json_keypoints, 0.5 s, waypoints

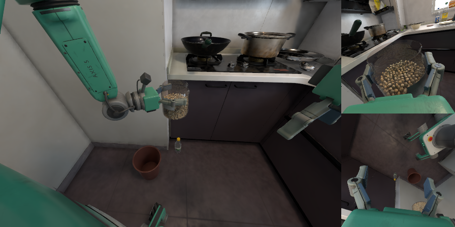R 400 -169 917, 0 0 -100, -67 74 0, 116. L 473 164 889, 74 -67 -4, -67 -74 1, 106. Base. Head 24 40. Camera 120 35 1107, 70 31 -65, 41 -91 0
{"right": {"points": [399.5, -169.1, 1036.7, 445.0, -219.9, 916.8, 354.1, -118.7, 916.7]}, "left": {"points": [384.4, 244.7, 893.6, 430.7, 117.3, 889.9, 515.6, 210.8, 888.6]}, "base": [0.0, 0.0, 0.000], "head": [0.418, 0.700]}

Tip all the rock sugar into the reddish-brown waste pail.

{"right": {"points": [399.2, -168.6, 1035.8, 444.5, -219.6, 916.0, 353.7, -118.4, 915.7]}, "left": {"points": [381.6, 251.0, 867.4, 435.9, 129.2, 863.5, 510.9, 218.6, 862.3]}, "base": [-0.1, 0.1, 0.000]}
